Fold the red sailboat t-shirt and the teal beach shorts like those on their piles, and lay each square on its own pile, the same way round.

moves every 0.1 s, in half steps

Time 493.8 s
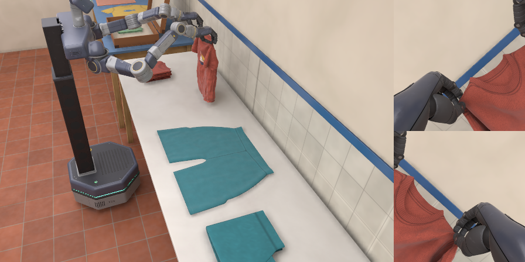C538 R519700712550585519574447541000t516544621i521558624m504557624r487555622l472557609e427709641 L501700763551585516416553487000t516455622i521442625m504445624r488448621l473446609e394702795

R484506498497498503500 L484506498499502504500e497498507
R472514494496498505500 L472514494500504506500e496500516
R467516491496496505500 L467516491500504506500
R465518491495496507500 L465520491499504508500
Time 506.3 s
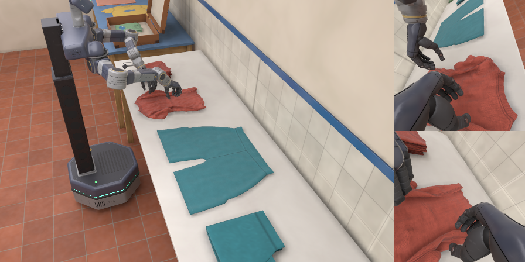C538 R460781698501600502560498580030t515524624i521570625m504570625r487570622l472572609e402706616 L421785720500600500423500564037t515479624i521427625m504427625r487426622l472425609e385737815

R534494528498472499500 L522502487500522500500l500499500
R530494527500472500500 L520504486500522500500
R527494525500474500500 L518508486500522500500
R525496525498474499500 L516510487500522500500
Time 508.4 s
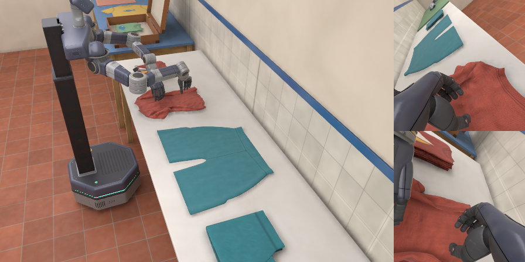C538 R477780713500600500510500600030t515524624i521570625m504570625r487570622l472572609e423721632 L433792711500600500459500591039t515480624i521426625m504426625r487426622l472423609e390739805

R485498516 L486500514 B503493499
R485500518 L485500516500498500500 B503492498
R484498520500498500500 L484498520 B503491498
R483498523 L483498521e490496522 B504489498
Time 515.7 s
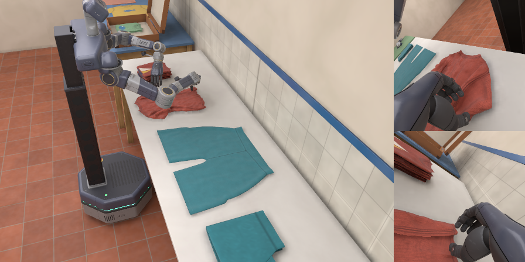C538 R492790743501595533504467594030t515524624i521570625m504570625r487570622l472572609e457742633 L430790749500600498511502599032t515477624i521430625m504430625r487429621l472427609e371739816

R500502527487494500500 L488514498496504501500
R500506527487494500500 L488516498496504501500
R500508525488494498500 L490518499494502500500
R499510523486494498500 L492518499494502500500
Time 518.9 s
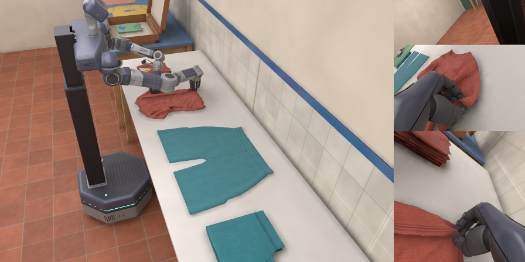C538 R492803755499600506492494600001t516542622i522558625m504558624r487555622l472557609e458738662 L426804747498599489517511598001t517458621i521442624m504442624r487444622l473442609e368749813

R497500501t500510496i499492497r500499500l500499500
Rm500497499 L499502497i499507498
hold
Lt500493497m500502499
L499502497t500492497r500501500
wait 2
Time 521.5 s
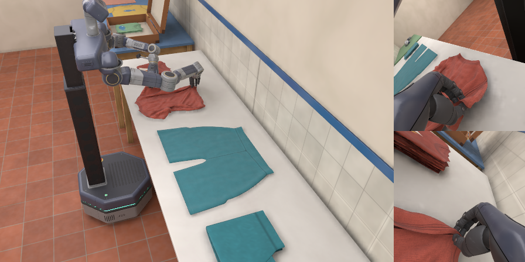C538 R492797756499600508488492599001t516542622i521558625m504557625r487553622l472555609e459735662 L423792747499600493502507600001t516458622i521442625m504443625r487447622l472445609e362743816

R501484492506498500500 L493470489504490499500m500504499l500501500
R501484492508496502500 L493470483506490500500t501490496r500501500
R501486490508496502500 L495470477506488500500
R502492488506498500500 L498470474506488500500t501489496i500510497m500504498e517474506
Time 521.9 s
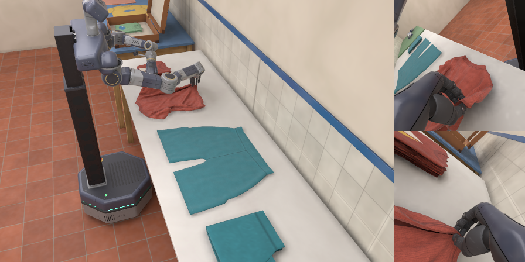C538 R492794755498599513486487598000t516542622i521558625m504557625r487553622l472555609e459736659 L422785744500600498494502600000t516458622i520442625m504444625r487448622l472446609e362739818

R501496490506498500500 L497472472508488501500e526468504
R501496490506496502500 L500480468508488501500l500501500
R502498488506496502500 L502486469506488500500r500501500
R502500488508498501500 L502490467508490501500
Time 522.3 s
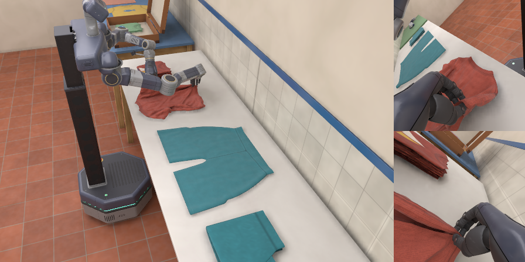C538 R493794753497598517484482597000t516542622i521558625m504557625r487553622l472555609e459738657 L422781738499600504485496599000t516458623i521442626m504444625r487448622l472446609e368734818

R502500488508498501500 L503494465510492501500
R502498488506498502500 L504498463512492502500
R502500488506498502500 L506498462512492502500
R500500487508496501500 L507498460510492501500e561472480
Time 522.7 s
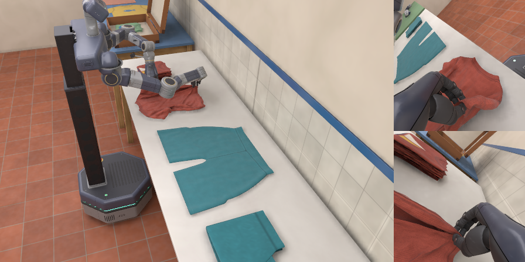C538 R494794751496598522483478596000t516542622i521558625m504557625r487553622l472555609e459740654 L423781731497599512480488597000t516459623i521443625m504444625r487449622l472447609e380729816

R500498487508496501500e499504491 L506498462510492501500t501488495
R502498488506498502500 L505498464511492504500
R502500488506498502500 L507498465510492503500
R501502490506498500500 L506502468508496501500
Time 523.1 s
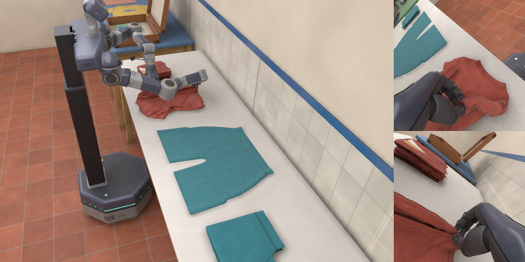C538 R494794749494596527481473594000t516542622i521558625m504557625r487553622l472555609e458742652 L425781724494598519474480594000t516459623i521443625m504444625r487449622l472447609e393723810

R501502490506498500500 L506504470508498501500
R501502490506498502500 L505508472508498502500
R502504488506498502500 L505510472508498502500
R501504490506498502500 L504514474508498502500
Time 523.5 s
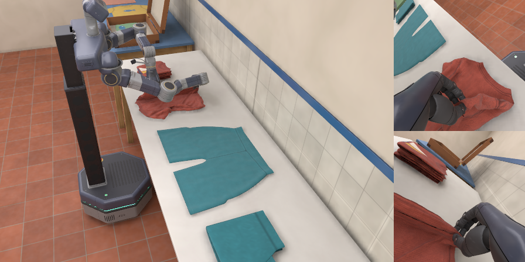C538 R495795747493595532480468592000t516542622i521558625m504557625r487553622l472555609e457744651 L427783717492596526473473592000t516459623i521443625m504444625r487449622l472447609e402722803

R501504492506498502500 L504516474508498502500
R501506492506498500500 L504518476506498502500i499510497
R499506491506498500500 L505518478506498500500
R499506491504498501500 L504518480506498500500
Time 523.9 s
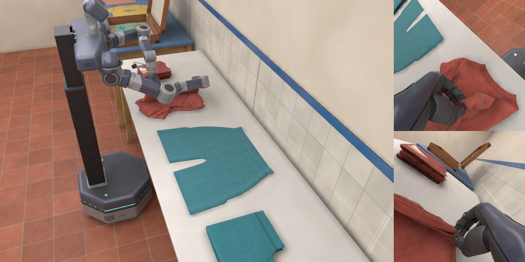C538 R496797745492593536478463590000t516542622i521558625m504557625r487553622l472555609e456747650 L428787712490595531472468590000t516459623i521443626m504444625r487449622l472447609e409722796

R501506492504498501500 L504518480506498502500t501487495m501504498e524496472
R500506494504498501500 L504518482504498501500e519502475
R500506494504498501500 L503518484504498499500m500504499l500501500e516508478
R500504494504498501500 L501518485504498501500e515504480
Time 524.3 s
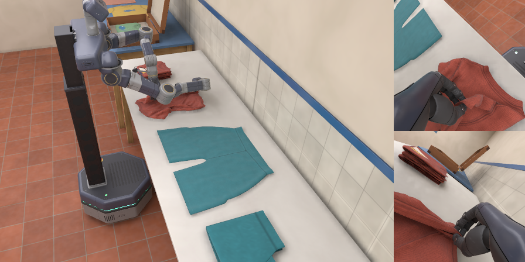C538 R496798744490592538477461589000t516542622i521558625m504557625r487553622l472555609e456748651 L429791709489593534471464589000t516459623i521444626m504445625r487449622l472447609e413723791

R498504493 L502516488504498501500e513506481
R499502496503500499500 Li500510496r500501500e506506489
L499502497m501504498
R496498501500500500500 Lt501486495
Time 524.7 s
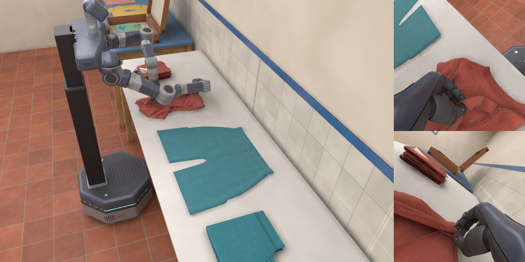C538 R496799744490591540477459588000t516542622i521558625m504557625r487553622l472555609e455748651 L429793707488593535470463588000t516460623i521444625m504445625r487450622l472448609e415724788

hold
R498498499
hold
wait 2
R496500499 L498504499502500501500
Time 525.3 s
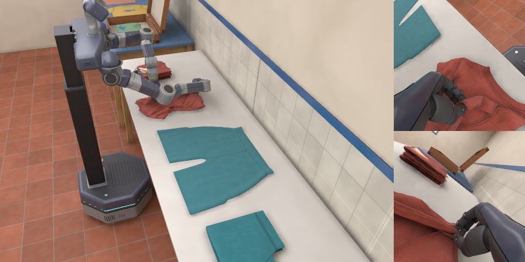C538 R496799744490591539477459588000t516542622i521558625m504557625r487553622l472555609e455748651 L430793708488593535470463588000t516459623i522444626m505445625r487450622l472448609e415724788

R496502499502500501500 L499510497504500501500
R499504497504500501500 L499514497506500502500
R499504497504500501500 L499516497506500502500
R498504499504500501500 L499516496506500502500
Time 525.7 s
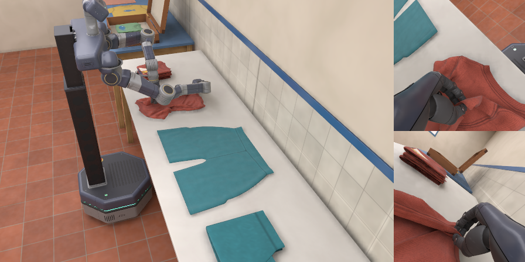C538 R497800743489590542478457587000t516542622i521558625m504557625r487553622l472555609e455749651 L430796707487591539471459586000t516459623i522444626m505445625r487450622l472448609e416725786

R496506499504500501500 L499516496506500502500
R496506499504500499500 L499516497506500502500
R498504499504500499500 L497516497506500502500
R499504497504500501500 L499514497506500502500
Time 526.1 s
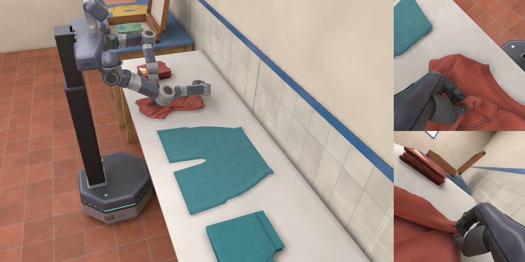C538 R497801743489589545478454586000t516542622i521558625m504557625r487553622l472555609e454751652 L430800707485589543472454584000t516459623i522444625m505445625r487450621l472448609e418726782

L499512497
R496500499502500501500 L499506497502500501500t500490497i499507498m500503499r500498500l500498500
Lt500500499i499501499m500498500r500493500l499494500
Rt500505498i499494498m500498499r500502500l500501500 Lt499506501i499497500m500496501r500492500l500493500
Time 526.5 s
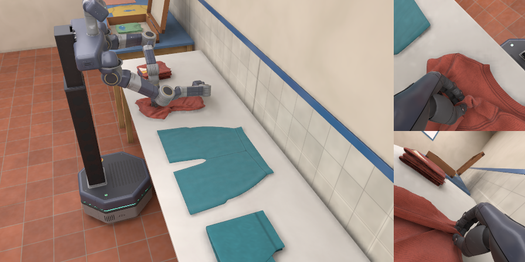C538 R496802743488588546478453585000t516542622i521558625m504557625r487553622l472555609e454751652 L430801706485588544472453584002t516460623i521443625m504443625r487445621l472444609e419727780

R498496499t499498501i500498500m499500500r500505500l500504500 Lt499507501i500497500m500496500r500493500l500493500
Rt499493502i500501500m500502500r500507500l500506500 L498500499t499506501i500497500
Rt499489502i500504500m500505500r500508500l500506500 Lt500505500i500496500m500496500r500495500l501495500
R496498499t500490501i500505500l500506500 Li500497500
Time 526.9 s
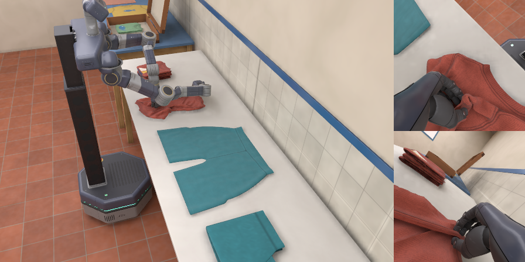C538 R497802743488588546478453585012t515534624i521560625m504561625r487561622l472562609e454751652 L430801706485588544472453584014t515468624i521439625m504439625r487439621l472437609e419727780

R497498497t500495501 L499498497m500498500
Rt500499500i500501500 Ll500499500
Rt500498500i500502500m500503500r500503500l500503500 Lt500502500i500498500m500498500r500498500l500497500
Ri500502500 Lr500498500
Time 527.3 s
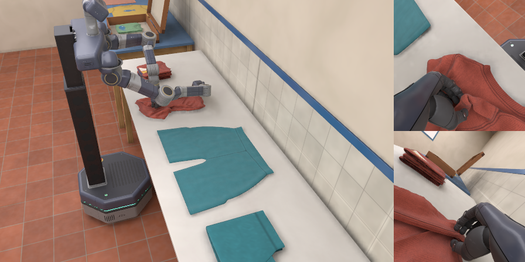C538 R497802743488588546478453585017t515531624i521563625m504563625r487564622l472565609e454751652 L430801706485588544472453584017t515469624i521437625m504437625r487437621l473435609e419727780

R498496499i500503500l500502500 L498500499t500503500i500497500m500497500r500498500
R501496492t500498500 L501498490l500499500e507492492
R504496482t500497500i500502500m500501500r500501500l500502500 L504498482r500498500l500498500
R506492475t500498500 L506494477i500499500l500499500
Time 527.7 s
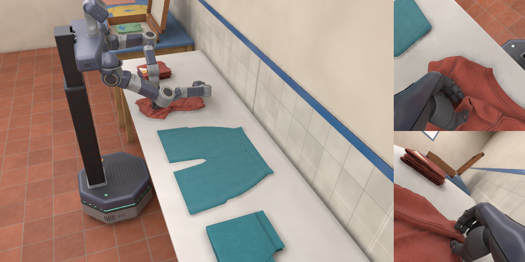C538 R498801740488588545478453585023t515528624i521566625m504565625r487566622l472568609e454752650 L431801703485588544472453584022t515472624i521434625m504434625r487434621l473432609e421726778

R507488473t500498500m500502500r500502500 L506492475t500501500i500499500m500499500r500498500l500498500
R504488476498500499500 L505490478498500499500l500499500
R501486477496500499500i500501500e506486483 L503488484496500499500t500502500i500499500m500499500
R501482477492502498500 L505482491495500496500
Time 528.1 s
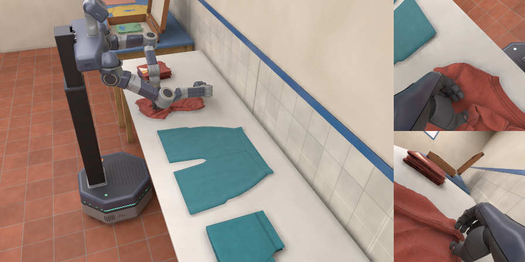C538 R499799735489589544478455586025t515527624i521567625m504567625r487568622l472569609e455751645 L432798699485589543472455585025t515473624i521433625m504433625r487432621l473431609e422726775

R501480479492502498500l500501500 L506478496491498495500m500499500l500499500
R499476479492502498500 L505476497489496496500
R496472480490502497500 L505472497487498496500i500499500r500499500
R493472483490502499500 L504470499489498496500
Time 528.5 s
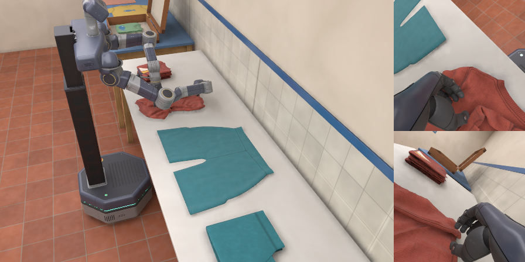C538 R499794730491592538479461590025t515527624i521567625m504567625r487568622l472570609e456748638 L434793698488593535469463588026t515474624i521432625m504432625r487432621l473430609e420725778

R492472487492502499500t500499500m500501500r500501500 L506470502490498497500
R493472489494502498500 L506470502490498497500
R492478491494502498500 L504474501492498498500
R495486496
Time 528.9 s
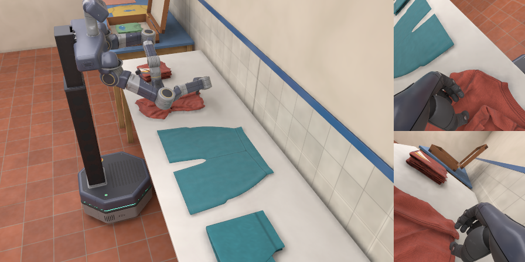C538 R498789728493594533480466592027t515526624i521567625m504568625r487569622l472570609e456745634 L436787698489595529467469589026t515474624i521432625m504432625r487432621l473430609e418724782

L497496501
R498498499 Le500494500
hold
hold
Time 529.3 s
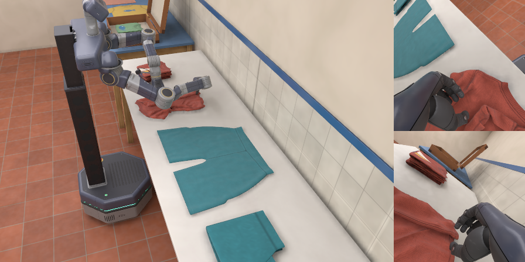C538 R498788728493594533480466592027t515526624i521567625m504568625r487569622l472570609e456744634 L436787698489595529467469589026t515474624i521432625m504432625r487431621l473430609e418723783

hold
hold
hold
L497498501
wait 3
L494500511497498497500
L489500522491494495500
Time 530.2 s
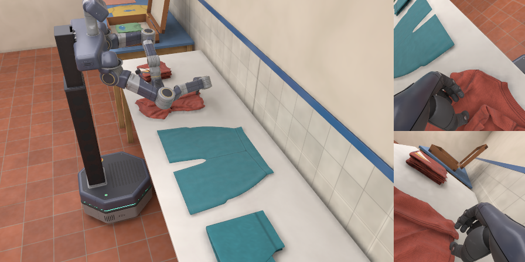C538 R498788727492594534480466592027t515526624i521567625m504568625r487569622l472570609e456744634 L435787699489595528466470589026t515474624i521432625m504432625r487431621l473430609e418723784

L487502527489492494500
L486504529487492494500
L484506529485492493500
L484508529485492493500e453518552
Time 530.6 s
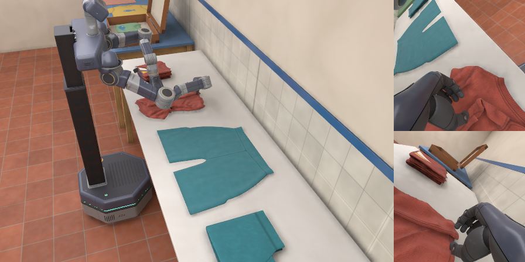C538 R498788728493594533480466592027t515526624i521567625m504568625r487569622l472570609e456744634 L433788704493598518459481589026t515474624i521432625m504432625r487431621l473430609e410727795

L487512527485490493500e453518546
L487514525485488493500
L489516522486490491500
L491518516484490491500
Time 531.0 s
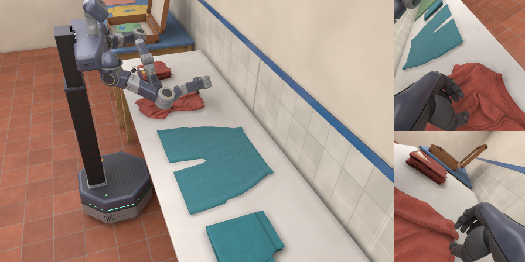C538 R498788728493594533480466592027t515526624i521567625m504568625r487569622l472570609e456744633 L431791709497600506452493587026t515474624i521432625m504432625r487431621l473430609e399732804

L492520510485490493500
L496520507487492494500
L497526501493496496500
L498530499
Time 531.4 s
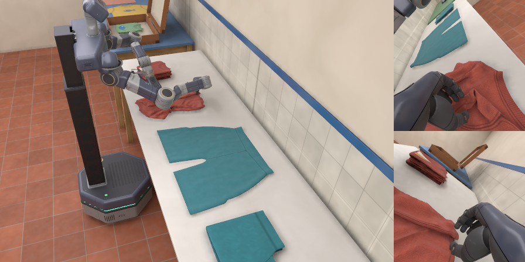C538 R498788728493594533480466592027t515526624i521567625m504568625r487569622l472570609e456744634 L430796711502600497447504584026t515474624i521432625m504432625r487431621l473430609e390740808

L498532499
L498530499
L498518499
Li500501500r500503500l500502500
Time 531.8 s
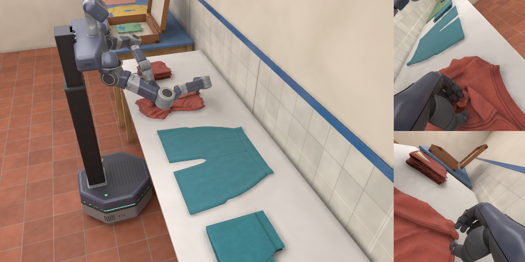C538 R498788728493594533480466592027t515526624i521567625m504568625r487569622l472570609e456744634 L430802711502600497447503585026t515474624i521432625m504433625r487431621l473430609e389743807

Lt501494499i500504499m500502499r500506500l500506500
L499498497t501488497i500507498m500503499r500506500
Lt502484496i500509498m500504499
L499500496m500504499r500502500l500502500
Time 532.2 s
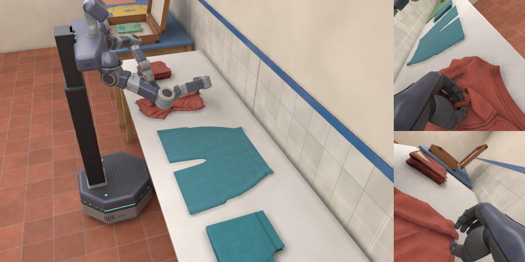C538 R498788728493594533480466592027t515526624i521567625m504568625r487569622l472570609e456744634 L430802710502600497447503585011t516463621i521439624m504435624r487438622l473436609e389743807

Lt501493498i500504499r500502500l500502500
L501500498t500496499i500503499m500503499r500503500l500503500
L501500498m500503500
Li500503499r500502500l500502500
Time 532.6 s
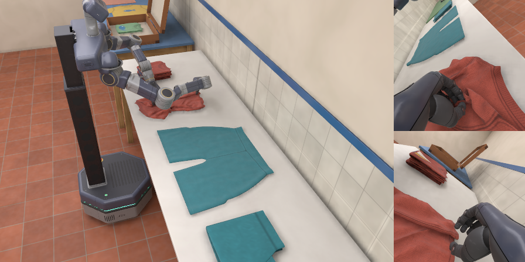C538 R498788728493594533480466592027t515526624i521567625m504568625r487569622l472570609e456744634 L431802710502600497447503585002t517457620i521442623m504439623r487440622l472438609e389744807

L499498497t500497499i500504499m500502500r500502500l500502500
L499498497t500496499m500502500l500502500
L499500497
L499500497i499505499m500502500r500501500l500501500
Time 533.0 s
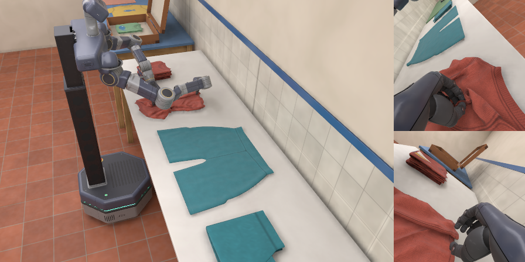C538 R498788728493594533480466592027t515526624i521567625m504568625r487569622l472570609e456744634 L431802710502600497447503585000t517457620i521442623m504441624r487442622l472441609e390744806

L499500497t500495499r500502500l500501500
L501500498m500502500l500502500
L501500496t500494498i500506499r500502500
Lt500494498m500502500l500502500
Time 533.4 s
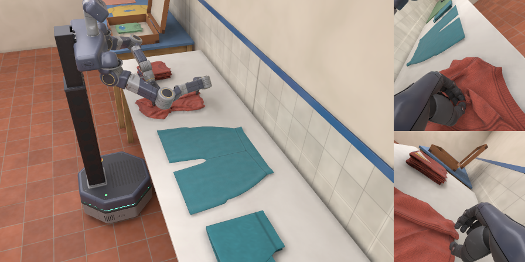C538 R498788728493594533480466592027t515526624i521567625m504568625r487569622l472570609e456744634 L431802709502600497447503585000t516457621i521442624m504443624r487444622l472443609e390744806

Lt500493498i500507498r500502500
Li500508497m500502499l500502500
Lt500492497m500502499r500502500
hold
Lm500502500
L498498499
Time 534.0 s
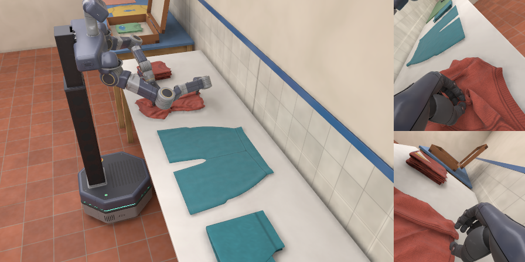C538 R498788728493594533480466592027t515526624i521567625m504568625r487569622l472570609e456744634 L431802709502600497447503585000t516457622i522443625m504445624r487447622l472445609e390744806

L499494496502500501500
L502490494503500503500t501491497l500501500
L502488492505500504500m500502499
L503486490507500504500i499509497
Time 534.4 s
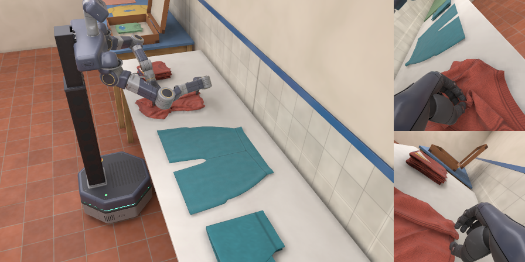C538 R498788728493594533480466592027t515526624i521567625m504568625r487569622l472570609e456744634 L432801708500600500447500585000t516456622i522442625m504445624r487447622l472446609e394743804

L506484489507498504500r500501500e532480485
L506484489507500504500
L503486490505500504500
L501488492504500501500
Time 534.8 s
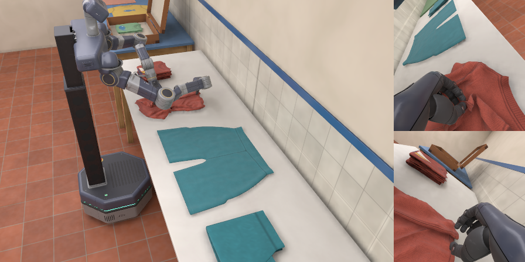C538 R498788728493594533480466592027t515526624i521567625m504568625r487569622l472570609e456744633 L433797706496600505446494584000t516456622i522443625m504446624r487448622l472446609e400739801

L499492496502500501500
hold
hold
L503500497504498501500
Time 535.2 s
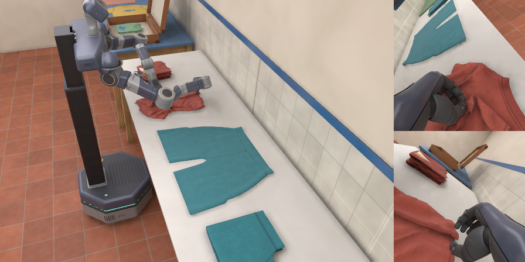C538 R498788728493594533480466592027t515526624i521567625m504568625r487569622l472570609e456744633 L433797705496600506446493584000t516456622i522443625m504446624r487448622l472446609e401738800

L508502494507496504500
L509502490510494508500
L510500489510494508500
L512498489510492508500
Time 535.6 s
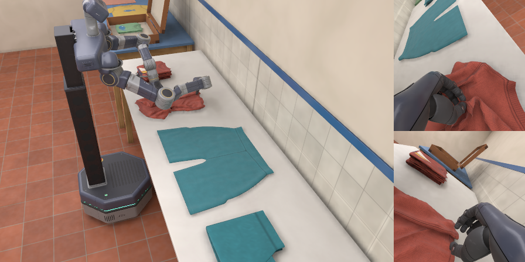C538 R498788728493594533480466592027t515526624i521567625m504568625r487569622l472570609e456744633 L436797704490599513443484581000t516456622i522443625m504446624r487448622l472446609e407736795

L512500489513492506500
L513500487513492506500
L513500487512492508500
L512502489513494511500
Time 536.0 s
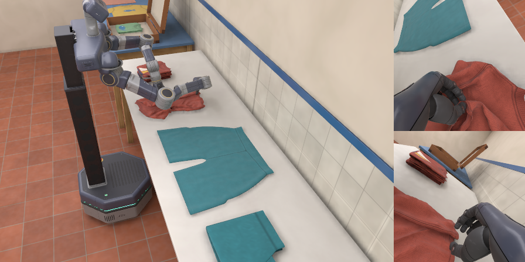C538 R498788728493594533480466592027t515526624i521567625m504568625r487569622l472570609e456744633 L439797701483596521440473575000t516457622i522443625m504446624r487448622l472446609e413734788

L512504489513494511500
L512506489511494510500
L509506490511496510500
L509508490511496510500
